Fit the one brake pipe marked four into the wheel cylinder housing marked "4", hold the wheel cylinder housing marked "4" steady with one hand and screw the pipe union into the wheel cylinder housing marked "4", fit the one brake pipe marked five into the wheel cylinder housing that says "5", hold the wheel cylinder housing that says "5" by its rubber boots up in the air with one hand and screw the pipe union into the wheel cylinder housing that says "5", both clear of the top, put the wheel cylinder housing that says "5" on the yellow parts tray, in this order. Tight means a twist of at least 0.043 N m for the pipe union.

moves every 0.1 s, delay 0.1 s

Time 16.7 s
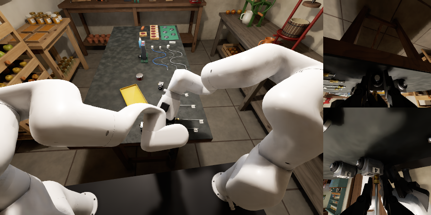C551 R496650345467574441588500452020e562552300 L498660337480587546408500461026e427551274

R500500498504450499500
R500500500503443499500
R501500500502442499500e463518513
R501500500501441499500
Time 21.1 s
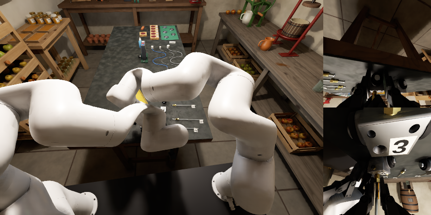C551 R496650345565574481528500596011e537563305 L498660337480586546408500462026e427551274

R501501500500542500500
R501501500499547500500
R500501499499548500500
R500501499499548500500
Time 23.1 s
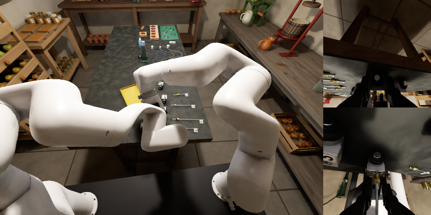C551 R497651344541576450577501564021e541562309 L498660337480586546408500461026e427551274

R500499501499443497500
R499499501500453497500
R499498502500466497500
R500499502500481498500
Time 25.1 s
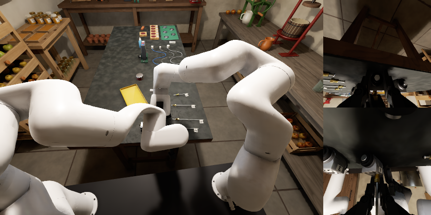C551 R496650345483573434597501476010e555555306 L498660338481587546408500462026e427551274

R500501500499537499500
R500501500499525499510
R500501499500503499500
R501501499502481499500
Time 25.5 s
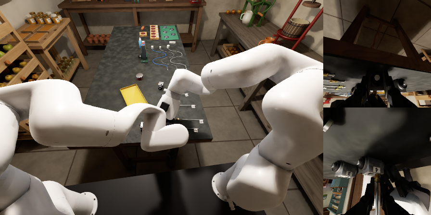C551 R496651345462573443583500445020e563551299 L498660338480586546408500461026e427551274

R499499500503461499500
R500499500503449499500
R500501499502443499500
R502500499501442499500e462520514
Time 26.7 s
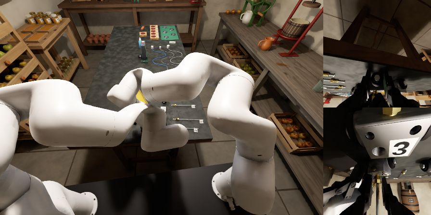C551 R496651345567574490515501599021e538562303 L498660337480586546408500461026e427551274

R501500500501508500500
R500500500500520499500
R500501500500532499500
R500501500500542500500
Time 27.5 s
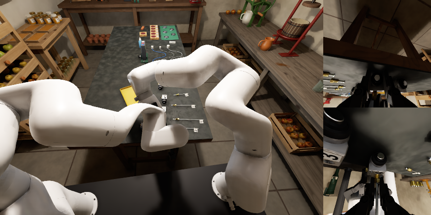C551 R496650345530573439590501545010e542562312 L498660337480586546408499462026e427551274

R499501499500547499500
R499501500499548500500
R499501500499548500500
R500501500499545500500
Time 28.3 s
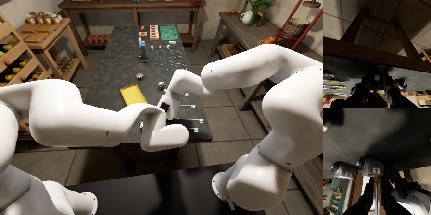C551 R496651345462573443583500444021e564551299 L498660338480586546408500461026e427551274

R499499500503461499500
R501500499503448499500
R500500499502443499500
R501499499501442499500
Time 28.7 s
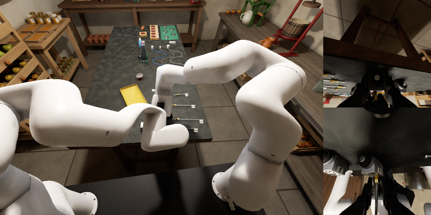C551 R496651344505576435600501508021e551557308 L498660337480586546408499461026e427551274

R501499501500442499500
R500500501500442499500
R500500501499442498500e477509490
R500499501499444497500
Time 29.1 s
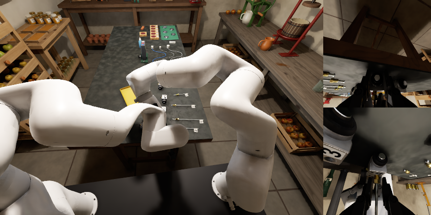C551 R497651345551576460561501580020e540563309 L498660338480586546408500461026e427551274

R499499501500454496500
R499498501500466497500
R499499502500481498500
R500499501
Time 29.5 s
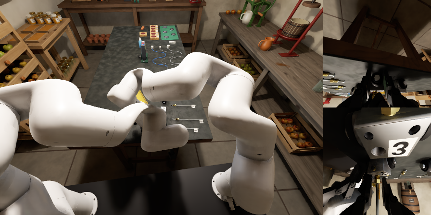C551 R496650345567574490515500599021e538562304 L498660338480586546408500461026e427551274

hold
hold
R500500500500509500480
R500500500500521500500
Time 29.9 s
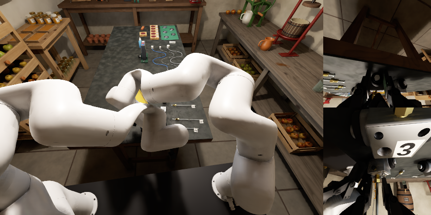C551 R496650345567573488518500598017e538562304 L498660338480586546408500461026e427551274

R501500501501534500500
R500500499500542500500
R500500500500547500500
R500500500500547500500
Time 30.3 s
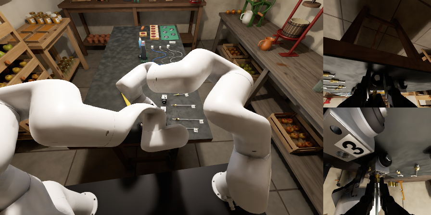C551 R496650345550573454568500573010e538564311 L498660337481586546408500462026e427551274

R499500500500548500500
R499500500500547500500
R499500500500547500500
R499500500500547500500
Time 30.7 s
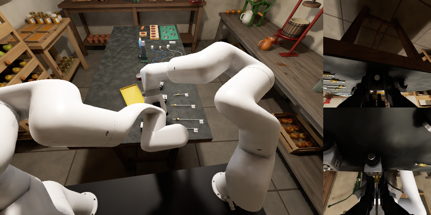C551 R496650345508573433599500512010e548559311 L498660338481586546408500462026e427551274

R499500500500547500500
R499500500500546500500
R500500500500537499500
R500500500499525499510
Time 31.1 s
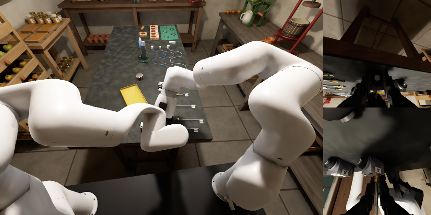C551 R496651345466574441587500450010e562552300 L498660338481587546408500462026e427551274

R500500500500503499500
R501500499501481499500
R499500499502461499500
R501500499502449499500e460517524
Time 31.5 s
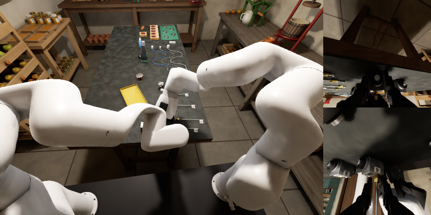C551 R496651344478575437595500468020e558553304 L498660338480586546408500461026e427551274

R500500500502443499500
R501500499501443499500
R501500501500443499500
R500500500499442499500
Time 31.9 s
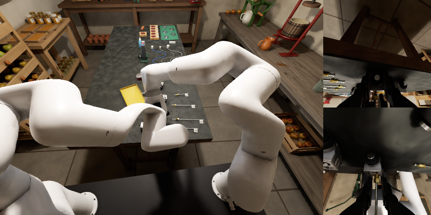C551 R497651344531576443588500548020e544561310 L498660338480586546408500461026e427551274

R500500501499442498500
R500500501499444497500
R499499501500454497500
R499499501500466497500
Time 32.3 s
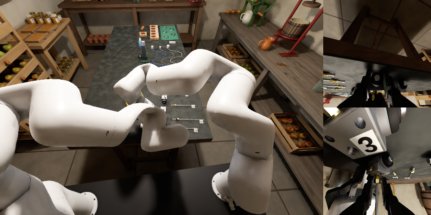C551 R497651345564574480529500596020e538562306 L498660338480586546408500461026e427551274

R500499501500481498500
R499500500500495499480
R500500500501509500500
R500500500500520500500
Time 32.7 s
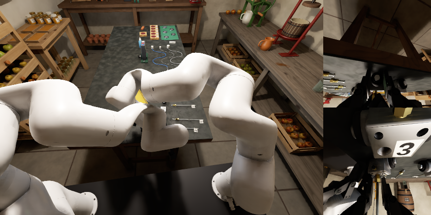C551 R496650345567573487519500598011e538562305 L498660337480587546408500462026e427551274

R501500500500532500500
R500500500500542500500
R500500500500546500500
R500500499500547500500
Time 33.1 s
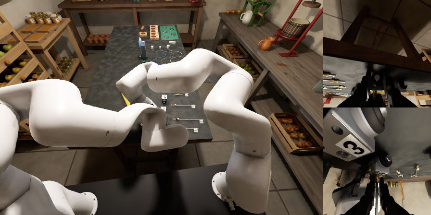C551 R496650345550573454568500573010e539564311 L498660337481587546408500462026e427551274

R500500499500548500500
R499500499500548499500
R499501499500548499500
R499500499500547500500
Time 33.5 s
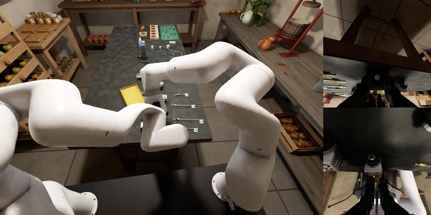C551 R496650345508574433599499512010e549559311 L498660337481587546408500462026e427551274

R499500499500547500500
R499500500500545500500
R500500500500538500500
R500500500499525500510
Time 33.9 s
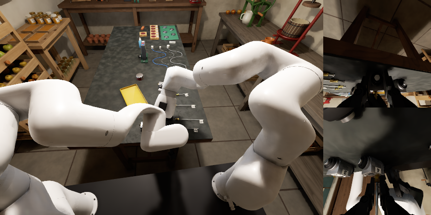C551 R496650345465574442586500449010e563552300 L498660338480587546408500462026e427551274

R500500499500502499500
R500500499501481499500
R499500500502461499500
R501501500503448499500
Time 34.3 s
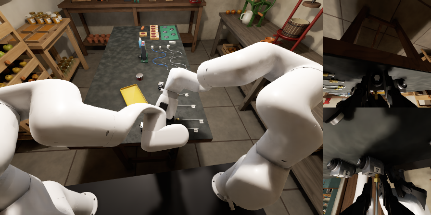C551 R496651344478575437595500468021e558553304 L498660338480586546408499461026e427551274

R500500499502443499500
R501500499501442499500e462520514
R501500500500442499500 L501501500
R501500501499442498500
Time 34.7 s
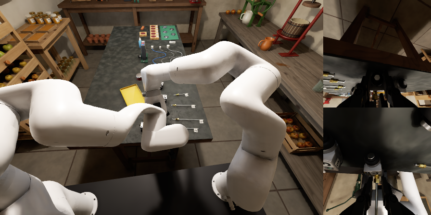C551 R496651344530576443588500548021e544561310 L498660338480586546408499461026e427551274

R500500502499442497500
R500500501499444497500
R499498501499454497500
R499499501500466497500
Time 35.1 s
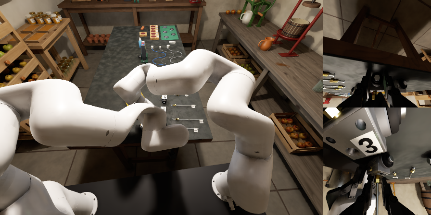C551 R497651345564574480530500595021e538563306 L498660338480586546408499461026e427551274

R500500501500481498500
hold
hold
R500500500
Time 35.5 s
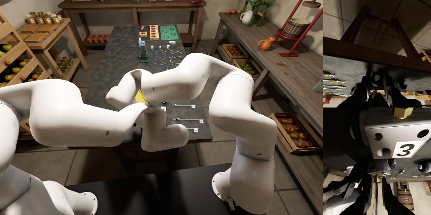C551 R497651345568573490514500599021e538562305 L498660338480586546408500461026e427551274

R499500500501501500480
R500500500501509500500
R501500499501520500500
R501500500500532500500
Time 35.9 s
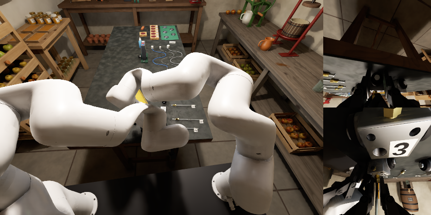C551 R496651345566573482528499596011e538563306 L498660337480587546408500462026e427551274

R500500500500542500500
R500500500500547500500
R500500500500548500500
R500500499500547500500
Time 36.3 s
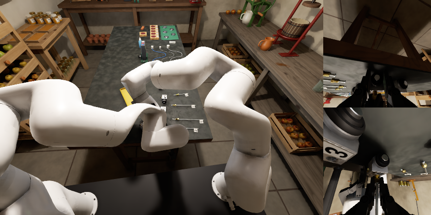C551 R496651345541573446580499560010e541564312 L498660337481587546408500462026e427551274

R499500499500547500500
R499500499500547500500
R499500499500547500500
R499500499500547500500
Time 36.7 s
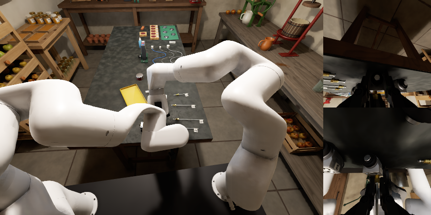C551 R496651345496574432600499494010e552557309 L498660337481586546408500462026e427551274

R499500499500545500500
R499500499500537499500
R499500499500525499510
R500500499501503499500
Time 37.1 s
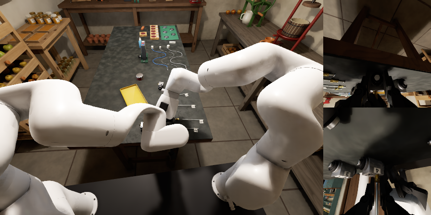C551 R496651345462574444582499443012e564551299 L498660337481586546408500461026e427551274

R500500499501481499500
R500500500502461499500
R501500499502449499500e459518526
R500500500501443499500
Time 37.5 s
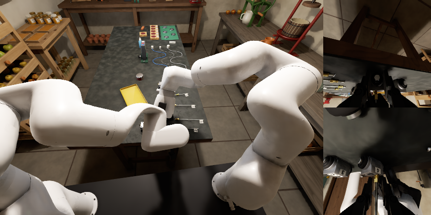C551 R496651344492576435599500487021e554555306 L498660337480586546408499461026e427551274

R501500500500442499500
R501500501500442499500
R501500501499442498500
R500500501499442497500
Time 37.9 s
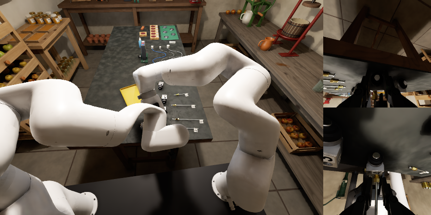C551 R497651344543576450576500565021e541562310 L498660337480586546408499461026e427551274

R500500502499443497500
R499499501499454497500
R500499502500467497500
R500499501500481498500
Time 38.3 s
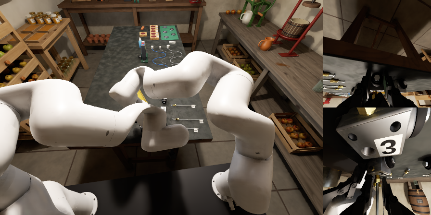C551 R497651345567573487520500598021e538562305 L498660337480586546408500461026e427551274

R498499500501494500480
R500501500501508500500
R501500500500520500500
R501500500500533500500
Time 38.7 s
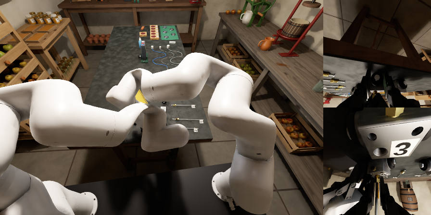C551 R496651345566573482527499596011e537563306 L498660337480586546408500462026e427551274

R500500500500543500500
R500500500500546500500
R500500500500548500500
R500500500500548500500
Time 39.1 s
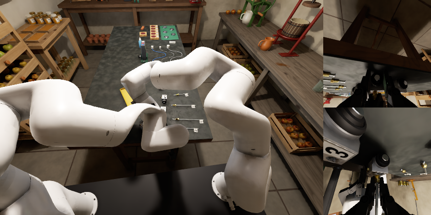C551 R496651344541573446580499560010e540564312 L498660337481586546408500462026e427551274

R499500500500547500500
R499500500501547500500
R499500500501547500500
R499500500500548500500
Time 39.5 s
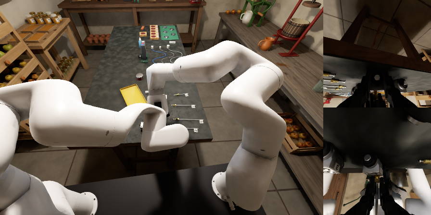C551 R496651345497574433600499494010e552557309 L498660338481586546408500462026e427551274

R499500500500546500500
R500500500500537500500
R500500500500524500510 L500501500
R500500500500502499500
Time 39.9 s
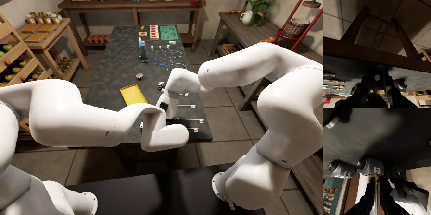C551 R496651345462574444582500443014e564551299 L498660338480586546408500462026e427551274

R501500500501481499500
R500500499502462499500
R500500499502449499500
R500500500501443499500
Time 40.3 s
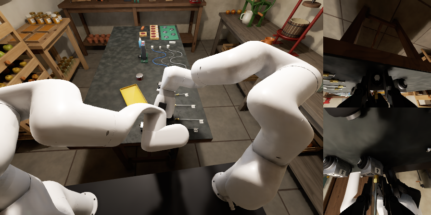C551 R496651344492576435599500488021e555555307 L498660337480586546408500461026e427551274

R501500500501442499500e462520515
R501500500500442499500
R500500500499442498500
R501500502499442497500
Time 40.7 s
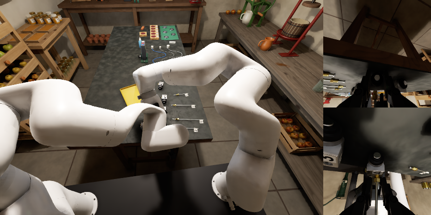C551 R497651344543576451576500565021e542562310 L498660337480586546408500461026e427551274

R499499501499444497500
R499499500499453497500
R499499501500466497500
R500499501500481498500
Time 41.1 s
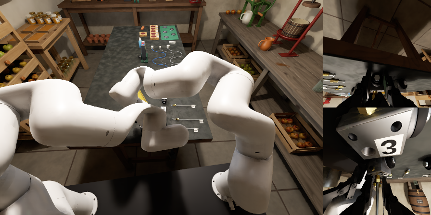C551 R497651345567573487519500598021e538562305 L498660338480586546408500461026e427551274

R499500500
hold
hold
R500499500501510500480
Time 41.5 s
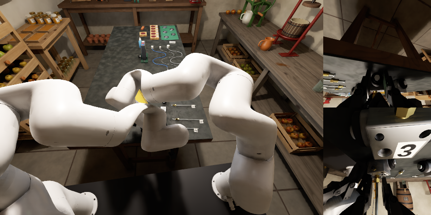C551 R496651345568573491513500599021e538562305 L498660338480586546408500461026e427551274

R500500500501521500500
R501500502500534500500
R501500500499542502500
R501500500499546502500
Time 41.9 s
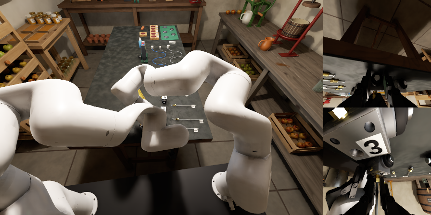C551 R496651345557573463555499583011e538564310 L498660337480586546408499462026e427551274

R501500500499547501500
R500500500499548500500
R500500500499548500500
R499500500499547500500
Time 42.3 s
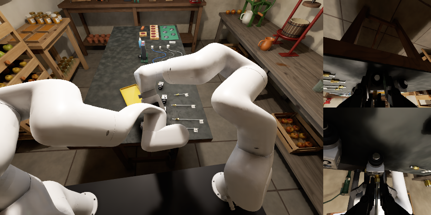C551 R496651344519573435596501529010e546561312 L498660338480586546408499462026e427551274

R500500501500548500500
R500500501500547499500
R500500501499545499500
R500500501499538500500
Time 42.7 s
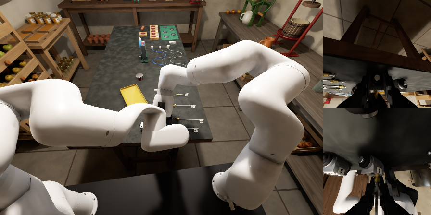C551 R496651345474573437592500462010e560553304 L498660338480586546408499462026e427551274

R501500501500526500510
R501500500501503499500
R501500500502481498500
R499500499502461498500
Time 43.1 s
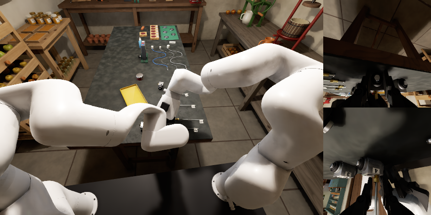C551 R496651345468574440588500453021e562552301 L498660338480586546408500462026e427551274

R500500498502449499500e461518526
R500501500501444499500e458521522
R501500499501442499500
R501500500500441499500
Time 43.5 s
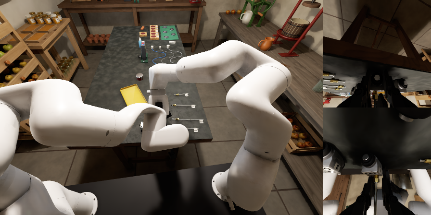C551 R497651345518576437596500528021e547560310 L498660337480586546408500461026e427551274

R500500500499442499500
R500500501499443498500
R499500501499443497500
R498499500500453497500
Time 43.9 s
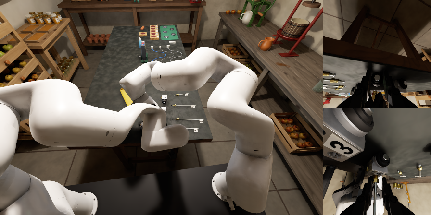C551 R497651345560574471544500590021e538563308 L498660338480586546408500461026e427551274

R499500501500466498500
R500499501500481499500
R499500499501494499480
R500500499501509499500
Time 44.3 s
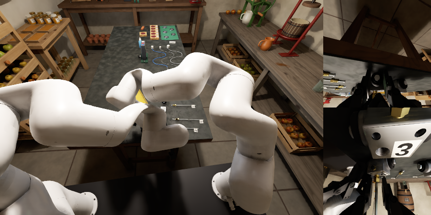C551 R497651345568573491514500599020e538562305 L498660338480586546408500462026e427551274

R500500499501520499500
R501500501500533500500
R501501500499542501500
R501501501499547502500
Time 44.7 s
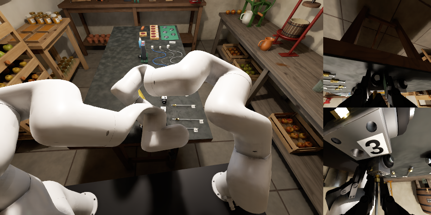C551 R496651345557573463555499584010e538564310 L498660337480586546408499462026e427551274

R500500500499548501500
R500500500500547500500
R500500500500547500500
R500500500499547500500
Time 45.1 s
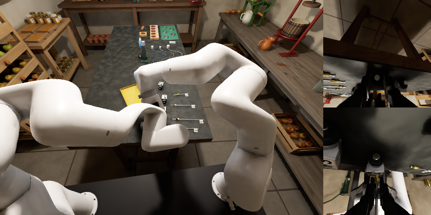C551 R496651344519574435596500529010e546561312 L498660337480586546408499462026e427551274

R500500501499548500500
R500500501499547500500
R500500501500546500500
R500500501500538499500
